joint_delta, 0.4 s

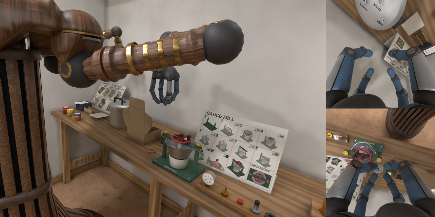R joints 59 102 -74 133 110 -93 6, 478 -202 1118, 0 0 -100, 34 94 0, 32, tips 0 -26 179, 26 0 179, 0 25 179, -25 0 179. L joints 83 100 -66 110 91 -98 40, 607 546 1229, 29 17 -94, -93 -17 -32, 69, tips 0 45 179, 45 0 179, 0 -44 179, -44 0 178. Torso joints 282. Base. Camera -72 -902 1304, 60 76 -25, 80 -60 8

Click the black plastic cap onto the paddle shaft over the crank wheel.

done
